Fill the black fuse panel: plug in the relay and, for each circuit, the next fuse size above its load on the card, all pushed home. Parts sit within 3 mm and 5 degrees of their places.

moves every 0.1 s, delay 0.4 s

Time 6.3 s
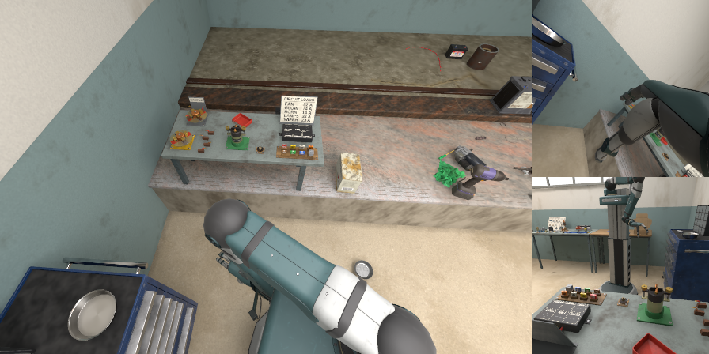C556 R471724301460588526431452555096t515488623i521606624m504606625e483611297

hold
B501500503
B505500512
B509500525
B514500539
R500500500 B518501550
B522501560
B525502567
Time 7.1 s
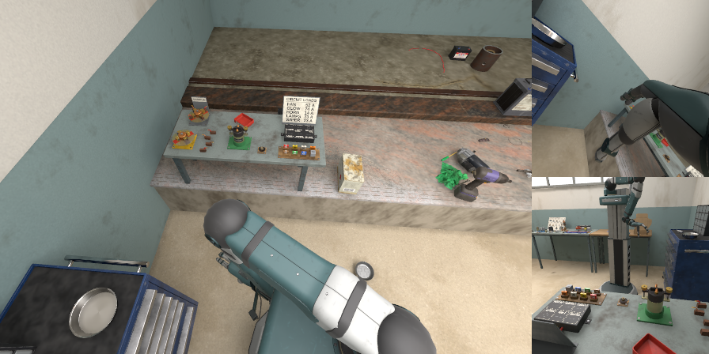C556 R471724302460588526431452555096t515488623i521606624m504606625e484611298

R499500500 B527502573
B529502577
B530502579
R500500499500500500500 B530502580
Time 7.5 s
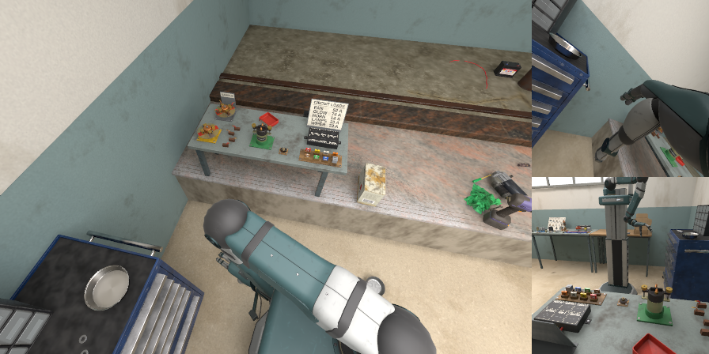C556 R471724301460588526431452555096t515488623i521606624m504606625e485611298

B529502578
B527502574
R500500500 B525502568
B522502559
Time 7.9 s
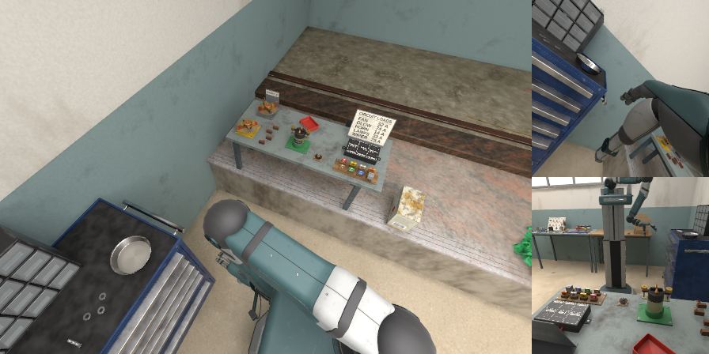C556 R470724301460588526431452554096t515488623i521606624m504606625e485611298

B519501549
B515501538
R501500500 B510501526
B505500514
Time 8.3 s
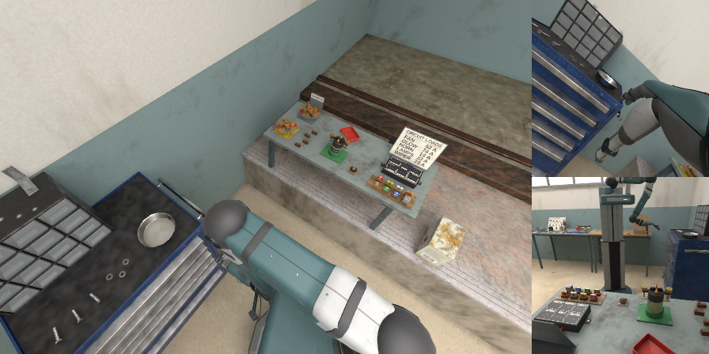C556 R470724301460588526431452554096t515488623i521606624m504606625e483611297

R501499500 B504500500
B510500487
B521500472
R501501503 B532499457
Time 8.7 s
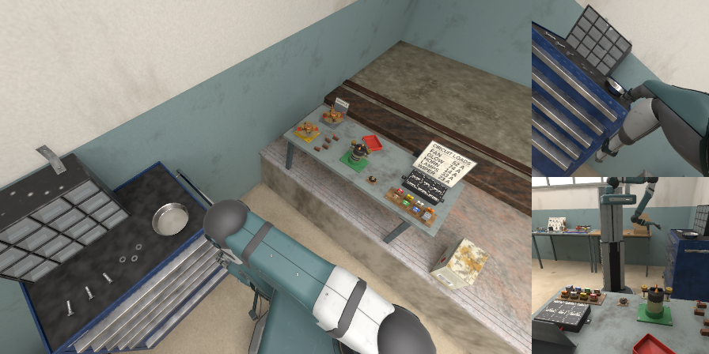C556 R471724301460588526431452555096t515488623i521606624m504606625e484611297

R502501504 B542498444
B549497435
R501500501500500500500 B555497429
R501500501 B558496424
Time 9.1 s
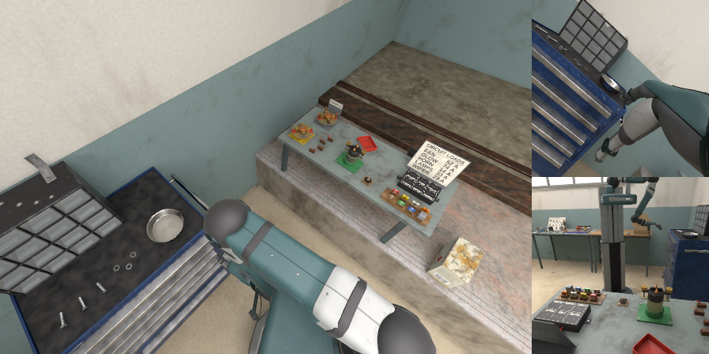C556 R471724302460588526431452554096t515488623i521606624m504606625e483611296

B560496421
B559496422
B556496427
B552496432
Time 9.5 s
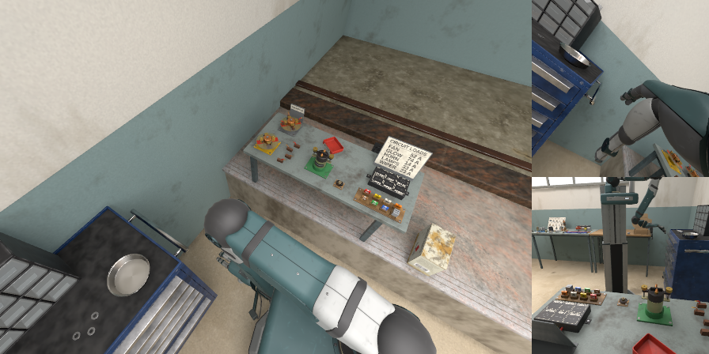C556 R471724302460588526431452555096t515488623i521606624m504606625e481611293

B546497442
B537498454
R500499498 B527499466
B516499479
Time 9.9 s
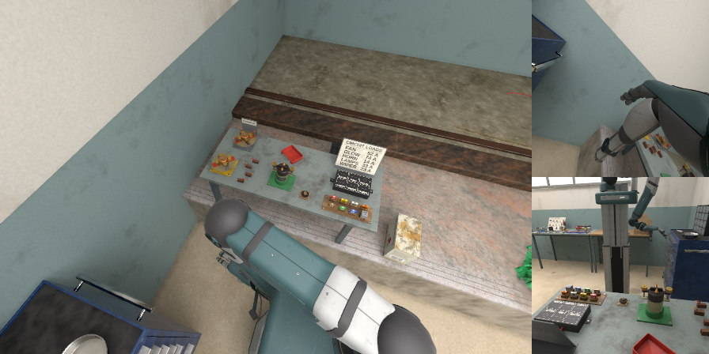C556 R471724302460588526431453555096t515488623i521606624m504606625e484611297

hold
R499500498
hold
hold
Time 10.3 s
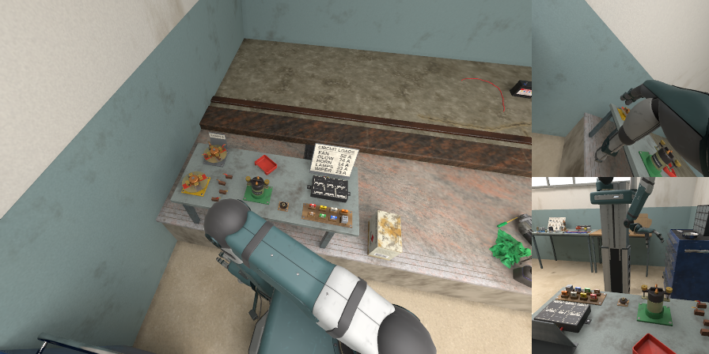C556 R471724301460588526431453555096t515488623i521606624m504606625e482611295

hold
hold
hold
R503498502500501500500t500502501i500498501m500498500
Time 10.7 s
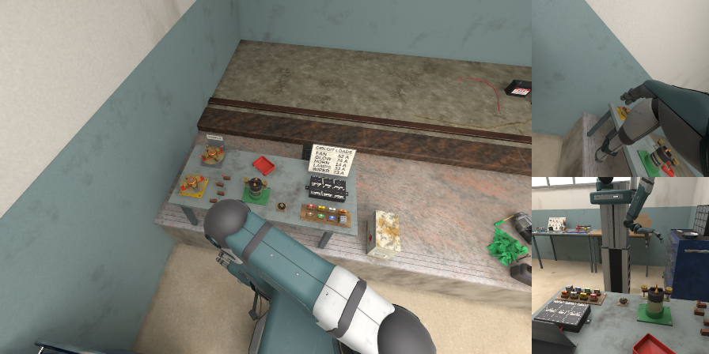C556 R471724302460588526431452554096t515488623i521606624m504606625e484611298

R504498503t500512501i500488501m500488500
Rt500511501
Rt500513500i500488500m500488500
Rt500511500i500489500m500488500
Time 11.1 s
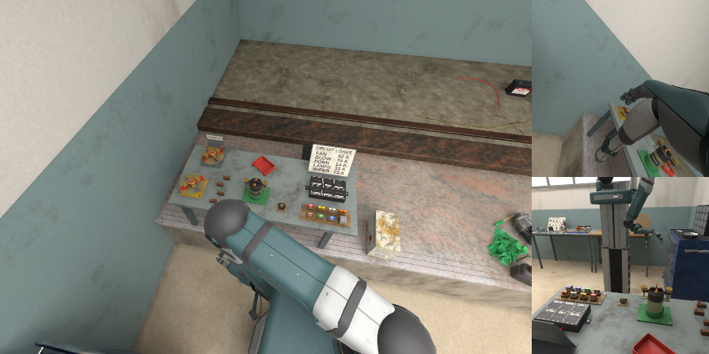C556 R471724302460588526431452555096t515488623i521606624m504606625e484611297

Rt500512500i500488500m500488500
Rt500514500i500489500m500488500
Rt500512500i500489500m500488500
Rt500506500i500498500m500493500
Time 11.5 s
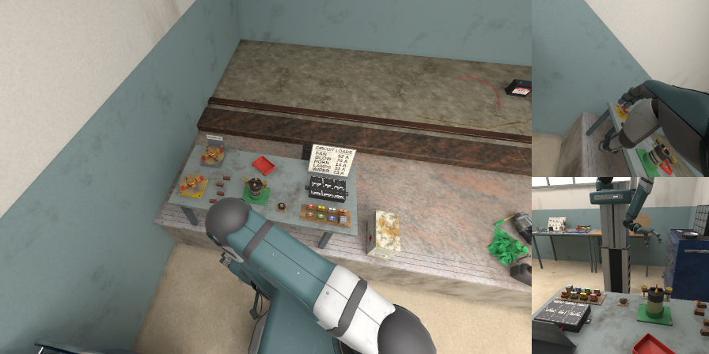C556 R472724302460588526432452555079t515500624i521593625m504594625e484611298

Rt501511499i500491499m500496499
Rt500502500i500496500m500496500
Rt500502500i500496500
Rt501515497i500490498m500493499
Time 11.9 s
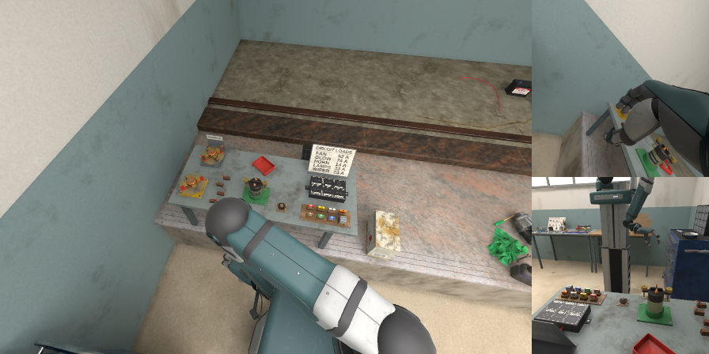C556 R472724302460588526432452555046t515517624i521577626m504577625e484611298

R500500503500500499500t500506499i500495499m500498499
R499499509499501498500t499497500i500502500m500501500
R499499519499503496500
R502497532498506494500
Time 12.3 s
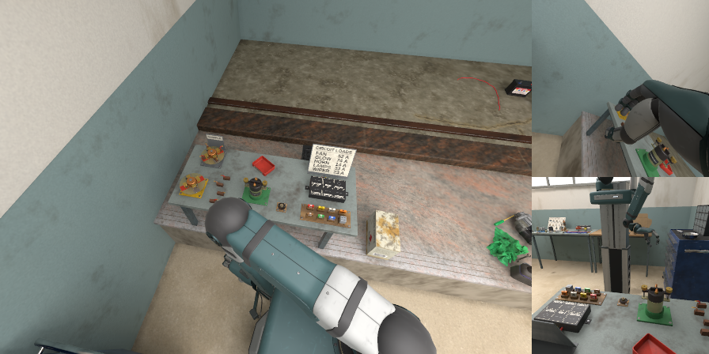C556 R472724302460588526432452555036t516521624i521572625m504573625e484611298

R507496543497509493500
R514495549497511493500
R520494550498511494500
R524493549498511494500
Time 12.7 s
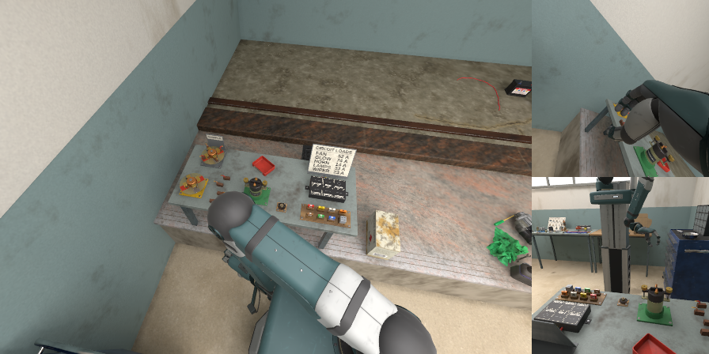C556 R471724306463589527431455557033t515524624i521571625m504572625e486608300

R528493548497512494500
R532493546497512495500
R536493544498512496500
R539492541498512496500
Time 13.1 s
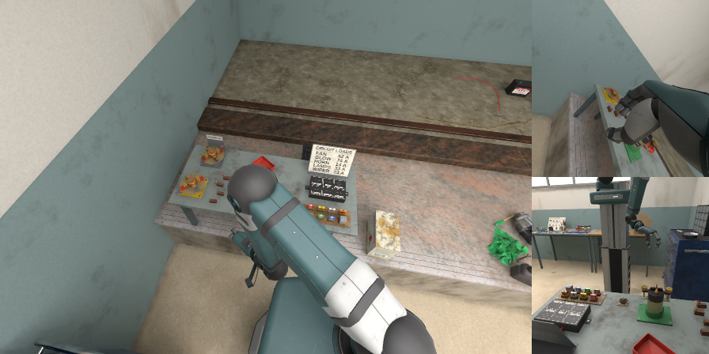C556 R478722327477593527437464569037t515521624i521572625m504572625e496597309

R541493538497511496500
R543493536497511496500
R545493533498511497500
R548494530498511497500
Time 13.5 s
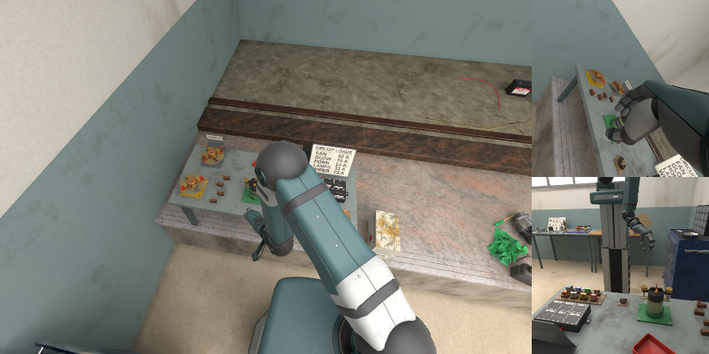C556 R489719344487596527447471579037t515521624i521572625m504573625e510589317

R549494528498511497500
R551494525498511497500
R552494522498511498500
R553495519497511498500
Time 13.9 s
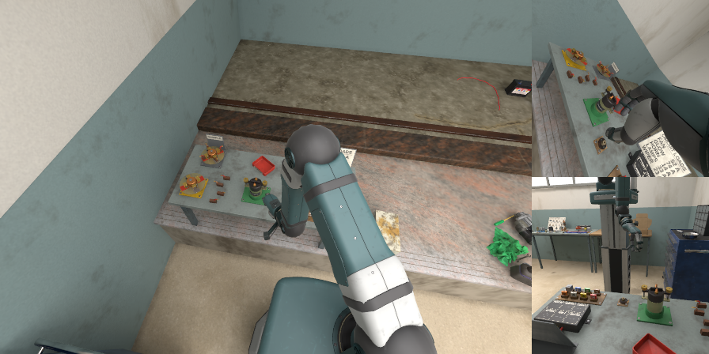C556 R509716360497597524461477589037t515521624i521572625m504573625e524584321

R554496516498511498500
R556496514498511498500
R556496510498511498500
R557496507498511498500
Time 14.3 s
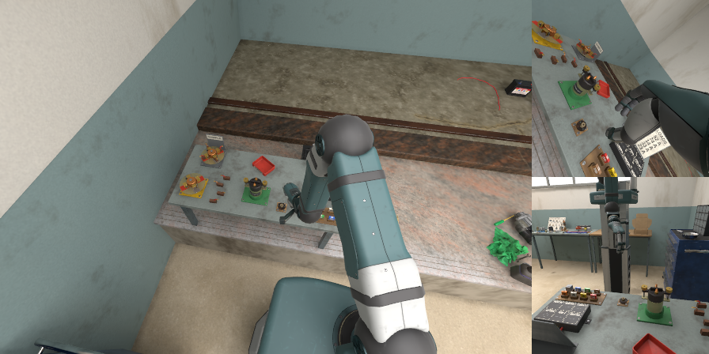C556 R529714370504598520475481595037t515521624i521572625m504573625e538580324

R557497504498511498500
R557497501499511498500
R555498498499511499500
R553498495499510499500
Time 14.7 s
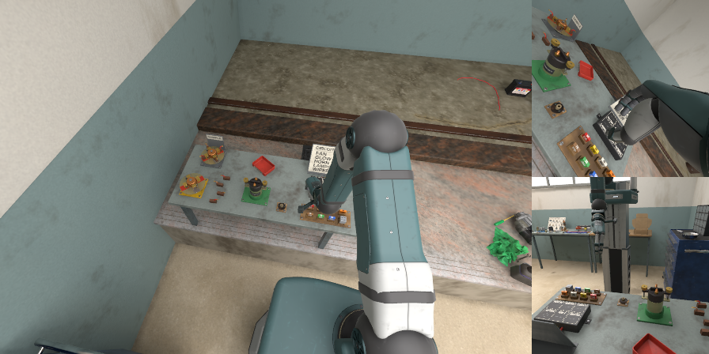C556 R551712375509598516490485598037t515521624i521572625m504573625e552578324

R548499494499509499500
R540499493499507499500
R530500493499505499500
R519500495500503499500
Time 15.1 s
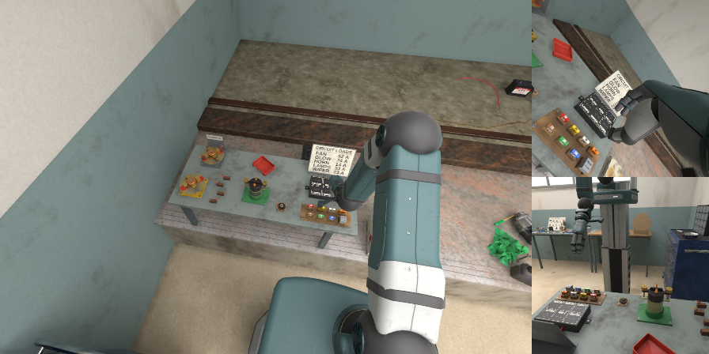C556 R574712375512598512505487599037t515521624i521572625m504573625e565577323

R512500497500502500500
R506500498500501500500
R504500499
R502500499
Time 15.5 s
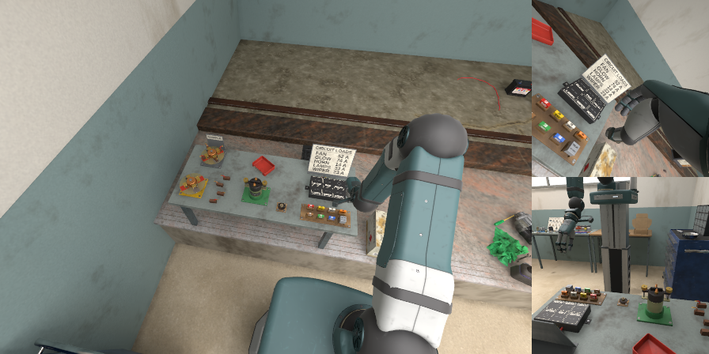C556 R589711373515598510514488598037t515521624i521572625m504573625e574576320

R501500500500500500500
hold
hold
hold
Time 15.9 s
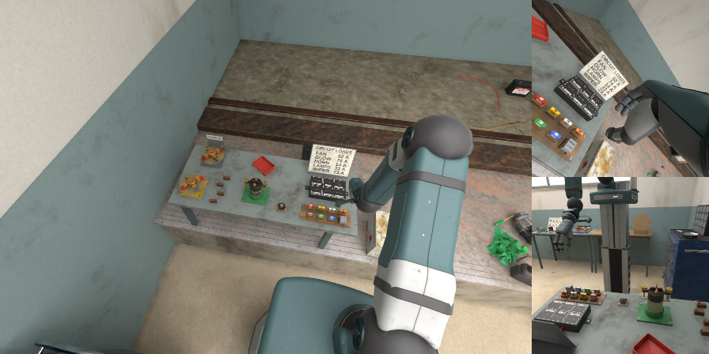C556 R591711372515598510516488598037t515521624i521572625m504573625e576576320

R500501499
R500505499e500505500
R500513500e500513500
R500520500e500520500
R500525500e500525501
R500526500e500526502
R500524500e500524501
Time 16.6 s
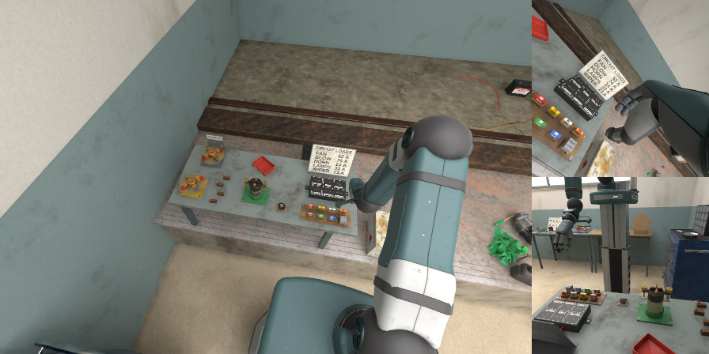C556 R591712372515598510516488598037t515521624i521572625m504573625e576577320

R500523500e500523500
R500522500e500522500
R500520500e500520500
R500519500e500519500
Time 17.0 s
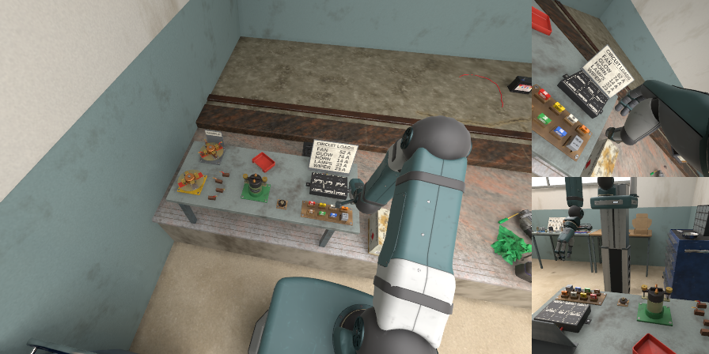C556 R591713372515598509516488598037t515521624i521572625m504573625e576578320

R500520500e500520500
R500520500e500520500
R500519500e500519499
R500517500e499517498
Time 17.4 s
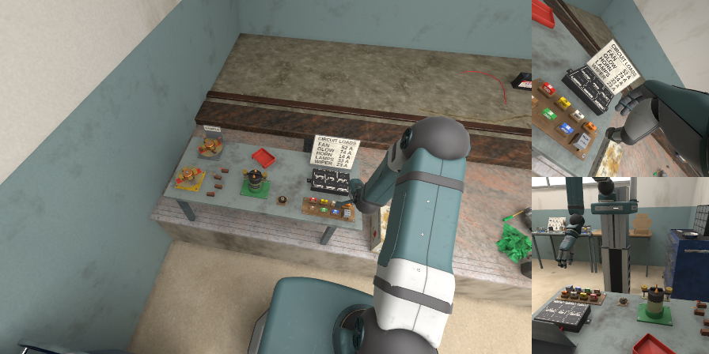C556 R591713372515598510516488598037t515521624i521572625m504573625e576578321

R500512500e499513497
R500506500
hold
hold
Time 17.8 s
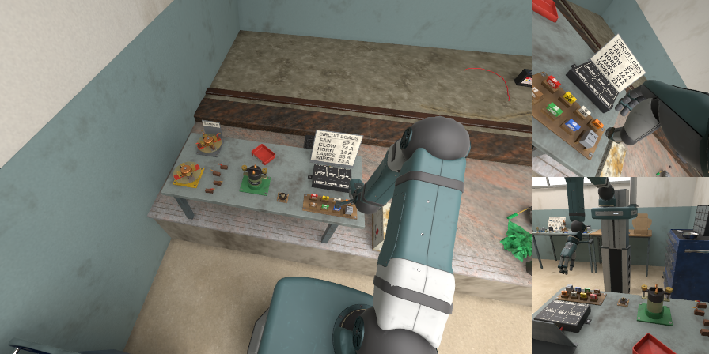C556 R591713372515598510516488598037t515521624i521572625m504573625e576578321

hold
hold
R502506498500501500500
R505514496
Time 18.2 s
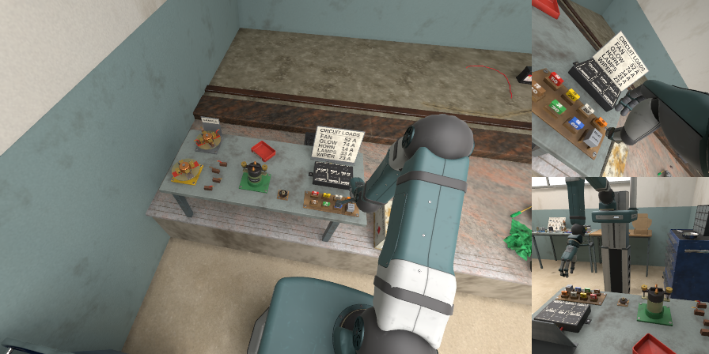C556 R591711372515598510516488598037t515521624i521572625m504573625e576576320

R508527494500502500500
R509537494500503501500
R508538495500503501500
R505533497
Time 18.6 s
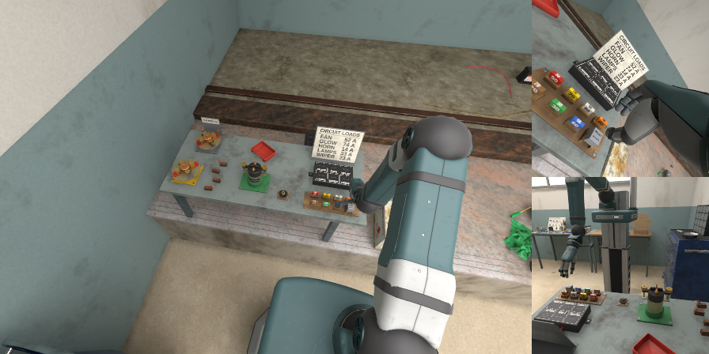C556 R592713372515598509517488598037t515521624i521572625m504573625e577577320

R503523498501501500500
R501514499
R500506499
hold
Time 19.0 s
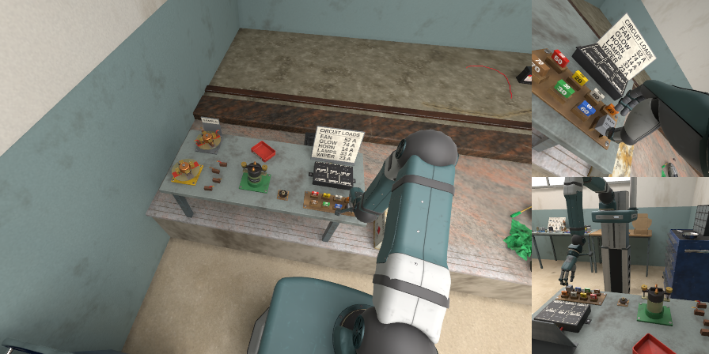C556 R595727370515599509520488597037t515521624i521572625m504573625e580589324

R500501500
hold
R500500500t500504500i500496500m500495500
hold
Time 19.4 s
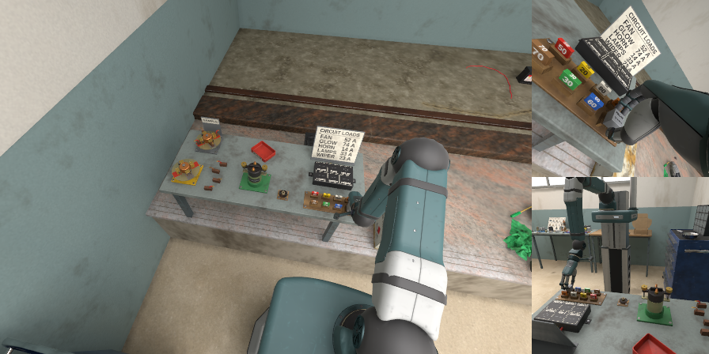C556 R595732369515598509521488597037t515521624i521572625m504573625e581596325

Ri500496500
Rt500503500i500496500m500495500
Rt500503500i500496500m500495500
Ri500496500m500495500
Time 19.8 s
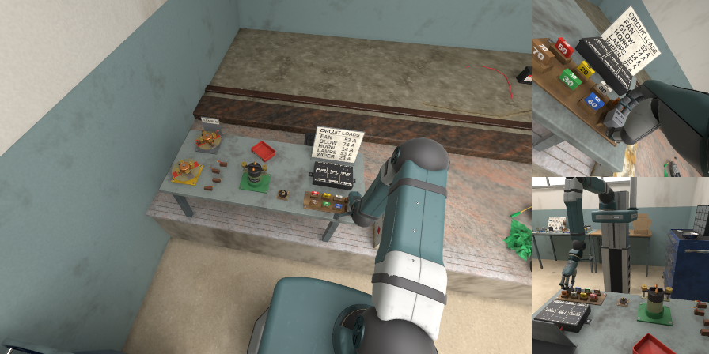C556 R595732369515598509521488597035t515522624i521572625m504572625e581596325

Rt501500500i500501500m500499500
Rt501506499i500498499m500499499
Rt501513497i500494498m500497498
Rt501516496i500491498m500495498
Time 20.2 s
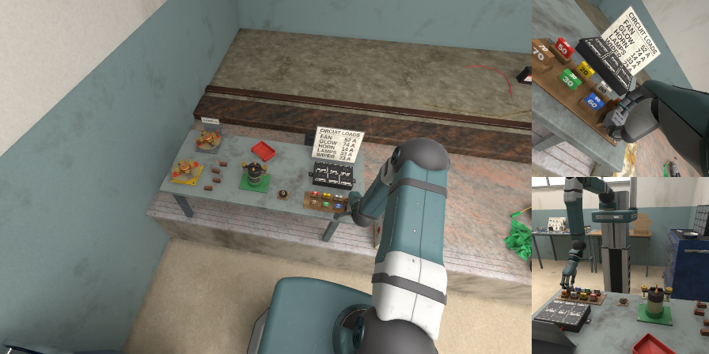C556 R595732369515598509521488597026t515525624i521566625m504566626e581596325

Rt500514496
R500497500i499490497m500494498
R500492500
R500484500
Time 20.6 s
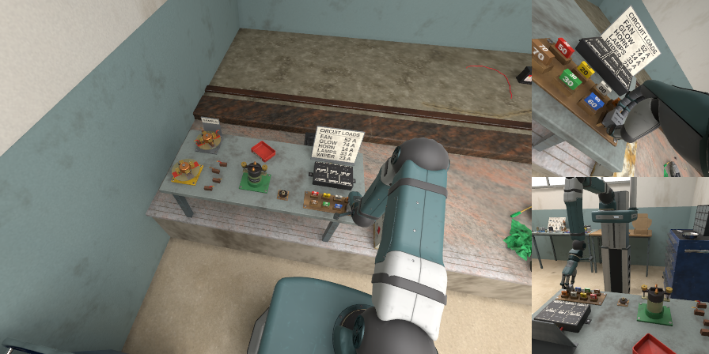C556 R595732369515598509521488597024t516527624i521566625m504565625e581596325

R500477501t501514496i500491498
R501469506
R501465513500500501500
R503473529499499501500
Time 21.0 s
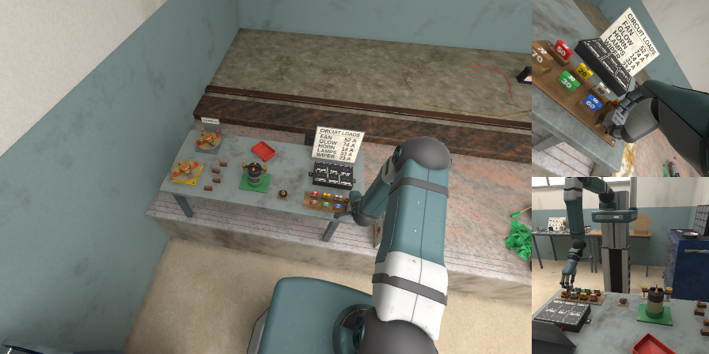C556 R595731369515598509521488597024t515527624i521565625m504565625e581595325

R504484543
R505493553500499501500
R505498554500499501500
R504500554500499501500
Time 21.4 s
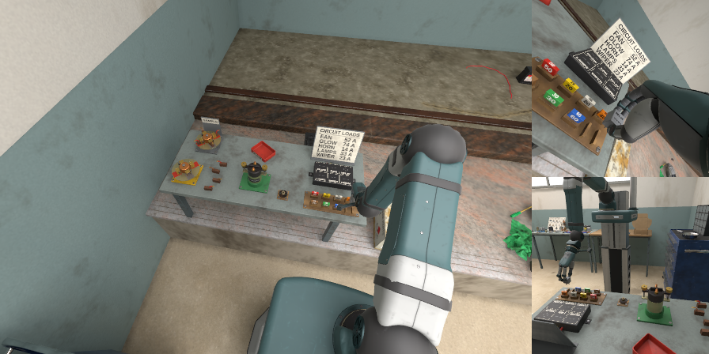C556 R596718373514599509521488597023t515527624i521565625m504565625e580584322

R504499554500499501500
R505500554
R505502551501499500500
R503510539501499500500
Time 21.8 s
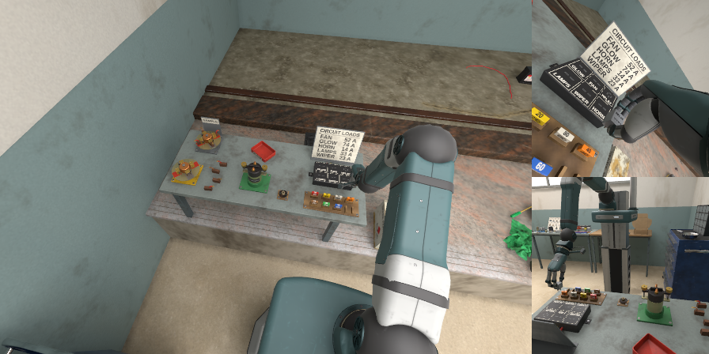C556 R598715394512599509519489598023t515527624i521565625m504565625e577586324

R501518526
R501519513
R500514504
R500508500
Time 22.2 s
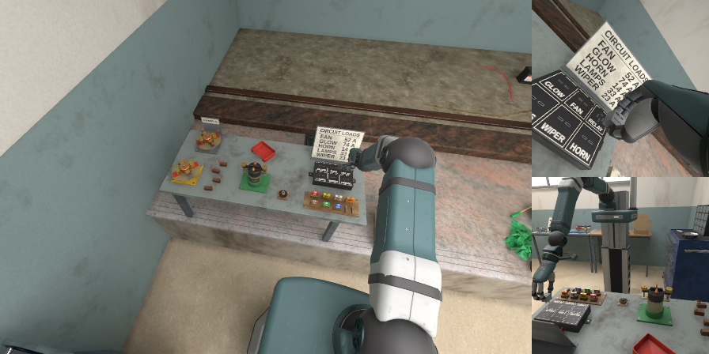C556 R600716416511599509517490598023t515527624i521565625m504565625e576597327

R500504499
hold
hold
R500500500
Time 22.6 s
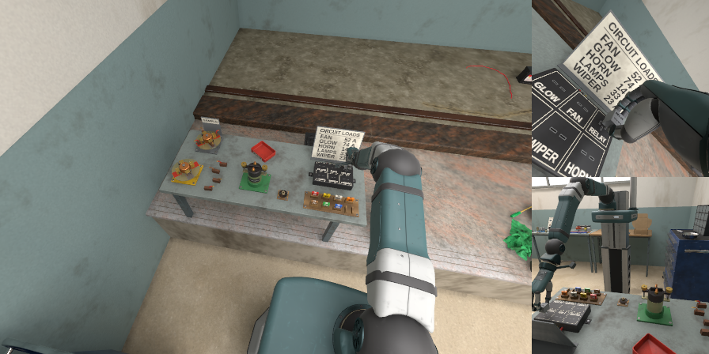C556 R600722421511599509517489598023t515527624i521565625m504565625e576609329

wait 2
R501501501498500501500
R501503502496500501500
R501505502
R500505501
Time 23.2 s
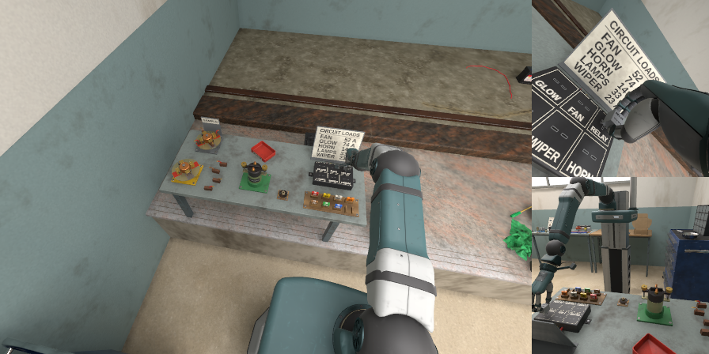C556 R600723421511599509517489598023t515527624i521565625m504565625e576610329

R499505500
R499503500
R499502500
hold
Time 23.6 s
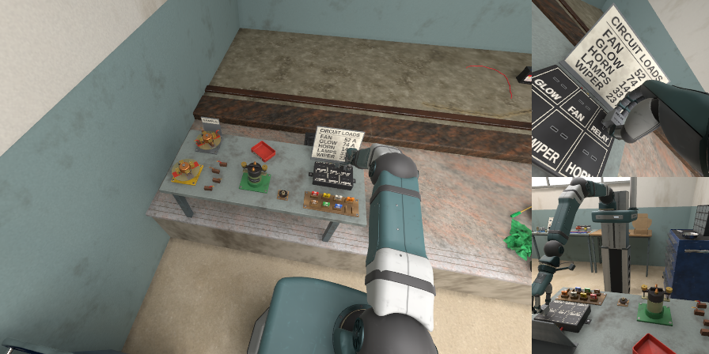C556 R600724422510599506517493598023t515527624i521565625m504565625e576612329

hold
R500504499t502526491i499484494m501491496
R500506499t505541481i499474488m501485494
R500510500t506545477i499471486m501483493
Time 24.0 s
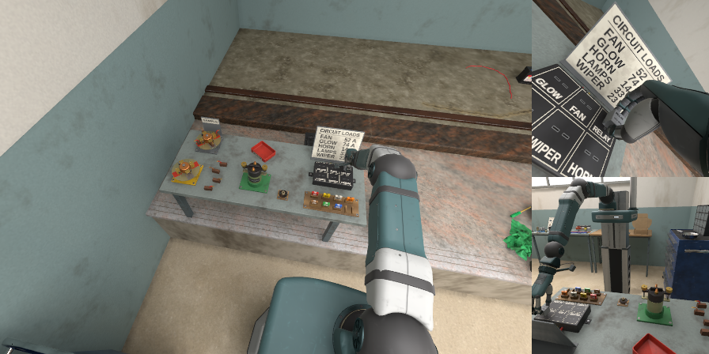C556 R600726422510599506517493598023t515527624i521565625m504565625e576613329

R499514500i500471486
R499517500t507546476
R499519500t508545476
R499523500
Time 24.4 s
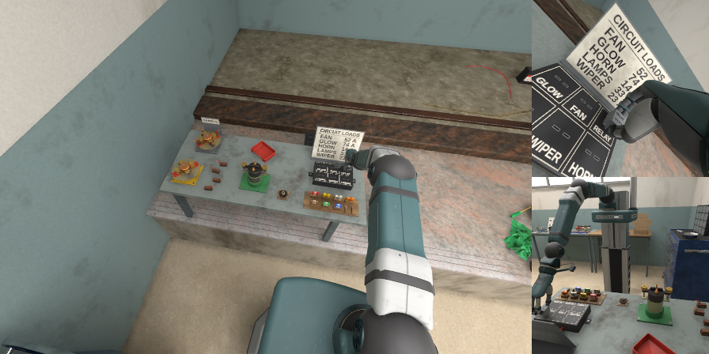C556 R600726422510599506517492598022t514527623i518564624m504564625e576614330

R499525500
R499521499
R499520499
R499514499
